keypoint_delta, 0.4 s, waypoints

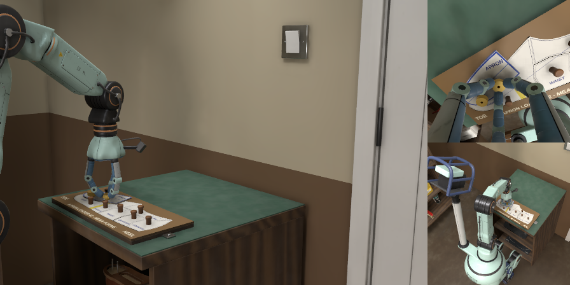R -275 376 1282, 0 100 0, -29 0 -96, 18, tips 0 -17 146, 15 9 146, -15 8 146. Base. Camera 414, 0 19 98, 100 0 0

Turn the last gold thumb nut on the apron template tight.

R500497501497501505505501494t500498500i502501500m498501500 B500500500
